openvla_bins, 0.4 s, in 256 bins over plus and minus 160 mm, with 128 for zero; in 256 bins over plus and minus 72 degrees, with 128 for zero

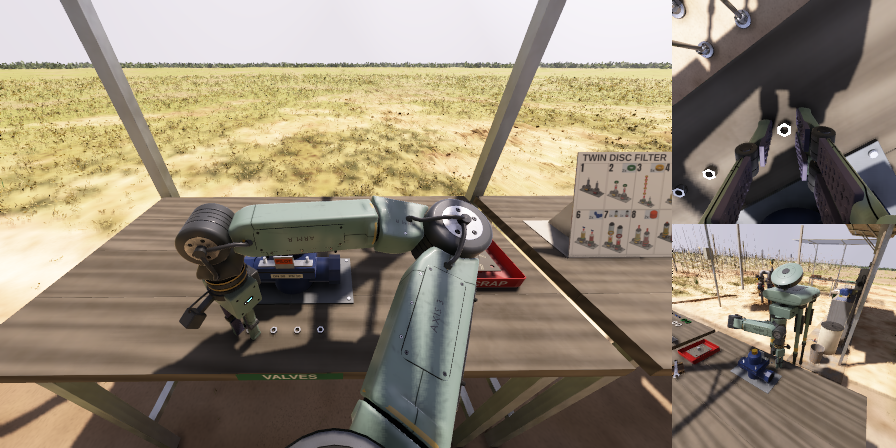R -183 214 468, 0 81 58, -83 -32 45, 24. Base. Camera 464, 0 -81 -58

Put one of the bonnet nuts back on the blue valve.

128 128 128 128 128 128 15 128 128 128
